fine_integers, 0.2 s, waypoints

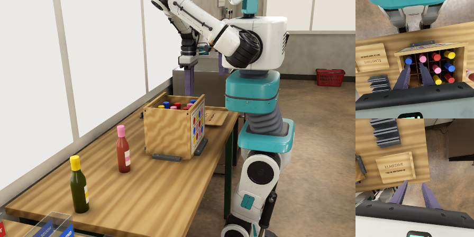R 267 -453 241, 0 0 -100, -26 -97 0, 50. L 317 -15 237, 0 -1 -100, -5 100 -1, 33. Base. Camera -143 1309 614, 34 -88 -34, -93 -36 -3
26690,-45316,24115,-31111,4082,4,4970,31732,-1542,23682,-862,31378,-100,3314,0,0,0

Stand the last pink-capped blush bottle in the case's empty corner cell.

26706,-45285,24142,-31121,4085,6,4970,33801,2901,24124,-888,31388,-63,3714,-4,11,3
